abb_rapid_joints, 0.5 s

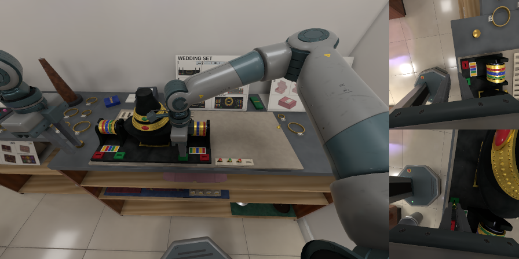R joints 102 16 -105 116 -84 74 15, 477 2 71, 0 0 -100, 99 -13 0, 12. L joints 100 68 -87 125 -80 98 -40, 468 363 165, 0 0 -100, 99 -13 0, 24. Torso joints 673. Base. Head -6 46. Camera 135 -7 549, 69 -8 -72, -11 -99 0
T_ROB_R: MoveAbsJ [102.3,15.8,-105.3,115.7,-84.3,74.3,14.9], vmax, fine, tool0;
T_ROB_R: g_MoveTo 12.3;
T_ROB_L: MoveAbsJ [100.1,68.1,-86.9,124.6,-79.9,97.8,-40.2], vmax, fine, tool0;
T_ROB_L: g_MoveTo 24.5;
Set_torso [672.6];
Set_base [0.0,0.0,0.0];
Set_head [-6.2,45.8];

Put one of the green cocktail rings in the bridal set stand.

T_ROB_R: MoveAbsJ [101.6,15.4,-105.7,115.5,-85.1,73.9,15.2], vmax, fine, tool0;
T_ROB_R: g_MoveTo 0.0;
Set_base [0.0,-0.2,0.0];
